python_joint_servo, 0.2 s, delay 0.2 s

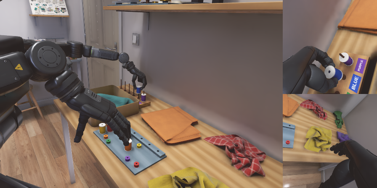R joints 119 80 -101 126 75 -73 48, 421 -326 271, 0 0 -100, 100 0 0, 96, tips 15 -12 123, 21 106 124, 4 106 125, -13 107 122, -28 104 102. L joints 83 57 -89 60 95 -44 -10, 619 455 105, 0 0 -100, -98 18 0, 24, tips 15 -24 125, 24 -64 126, 6 -64 125, -10 -41 60, -21 -41 54. Torso joints 270. Base. Camera 456 -741 559, 14 91 -38, 99 -14 3
right.servo_j([2.071, 1.404, -1.763, 2.200, 1.304, -1.278, 0.840])
right.gripper.move(0.096)
right.move_thumb(0.015, -0.012, 0.123)
right.move_index(0.021, 0.106, 0.124)
right.move_middle(0.004, 0.106, 0.125)
right.move_ring(-0.013, 0.107, 0.122)
right.move_little(-0.028, 0.104, 0.102)
left.servo_j([1.443, 0.993, -1.549, 1.051, 1.660, -0.761, -0.178])
left.gripper.move(0.024)
left.move_thumb(0.015, -0.024, 0.125)
left.move_index(0.024, -0.064, 0.126)
left.move_middle(0.006, -0.064, 0.125)
left.move_ring(-0.010, -0.041, 0.060)
left.move_little(-0.021, -0.041, 0.054)
torso.move(0.270)
base.move(0.000, 0.000, 0.000)

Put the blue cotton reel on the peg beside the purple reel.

left.servo_j([1.365, 0.966, -1.535, 1.008, 1.673, -0.697, -0.213])
left.gripper.move(0.010)
left.move_thumb(0.016, -0.030, 0.123)
left.move_index(0.023, -0.059, 0.125)
left.move_middle(0.006, -0.062, 0.124)
left.move_ring(-0.010, -0.042, 0.060)
